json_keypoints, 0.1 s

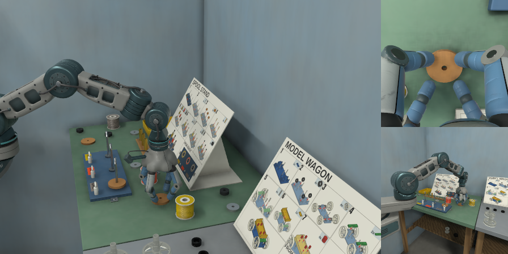R 705 -151 830, 0 0 -100, 54 84 0, 47, tips 0 -33 158, 33 0 157, 0 33 158, -33 0 157. Base. Camera 698 -1315 1544, 8 92 -39, 100 -9 0
{"arm": {"points": [704.8, -150.7, 950.2, 686.7, -179.0, 830.1, 723.0, -122.4, 830.2], "thumb": [0.0, -33.2, 157.9], "index": [32.9, 0.0, 157.1], "middle": [0.0, 33.1, 157.7], "ring": [-33.4, 0.0, 157.5]}, "base": [0.0, 0.0, 0.000]}

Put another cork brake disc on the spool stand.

{"arm": {"points": [703.6, -150.4, 940.0, 685.6, -179.0, 820.0, 722.3, -121.8, 820.1], "thumb": [0.0, -33.0, 157.8], "index": [33.2, 0.0, 157.2], "middle": [0.0, 32.9, 157.2], "ring": [-33.8, 0.0, 158.0]}}
